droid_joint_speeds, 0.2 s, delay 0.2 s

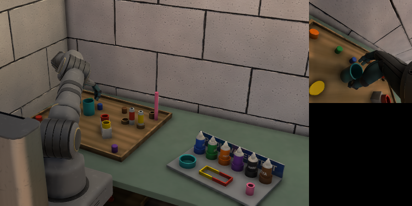R joints -18 62 34 55 -70 70 96, 597 256 935, 0 0 -100, 82 -57 0, 61, tips 12 2 105, 20 76 105, 6 76 105. Torso joints 578. Base. Camera -744 -634 1692, 82 36 -44, 41 -91 2

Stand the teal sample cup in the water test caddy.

[0.00, 0.01, -0.01, 0.00, 0.00, -0.01, 0.00, 0.37, 0.001, 0.026, 0.000, 0.000, -0.012, 0.000, 0.000, -0.012, 0.000, 0.000, 0.000, 0.000, 0.00]
